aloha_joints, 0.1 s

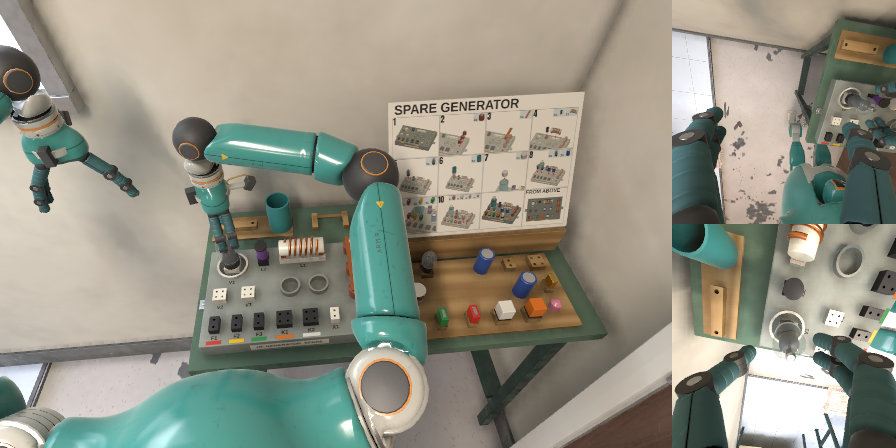R joints 133 43 -76 87 -71 96 64, 496 1 975, -2 0 -100, -98 -19 2, 63, tips 0 -40 145, 12 39 146, -12 41 146. L joints 147 71 -84 85 -62 109 -40, 507 216 1110, 0 0 -100, 0 -100 0, 126, tips 0 75 145, 12 -74 147, -12 -74 147. Torso joints 362. Base. Camera -87 -134 1621, 65 -11 -75, -18 -98 -1
[2.562, 1.234, -1.465, 1.478, -1.083, 1.909, -0.705, 1.00, 0.000, 0.075, 0.145, 0.012, -0.074, 0.147, -0.012, -0.074, 0.147, 2.316, 0.743, -1.330, 1.519, -1.245, 1.677, 1.122, 0.50, 0.000, -0.040, 0.145, 0.012, 0.039, 0.146, -0.012, 0.041, 0.146, 0.362, 0.000, 0.000, 0.000]

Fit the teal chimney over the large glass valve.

[2.561, 1.234, -1.466, 1.478, -1.084, 1.908, -0.705, 1.00, 0.000, 0.075, 0.145, 0.012, -0.074, 0.147, -0.012, -0.074, 0.147, 2.299, 0.776, -1.327, 1.425, -1.267, 1.713, 0.934, 0.54, 0.000, -0.043, 0.145, 0.012, 0.042, 0.147, -0.012, 0.042, 0.147, 0.362, 0.000, 0.000, 0.000]
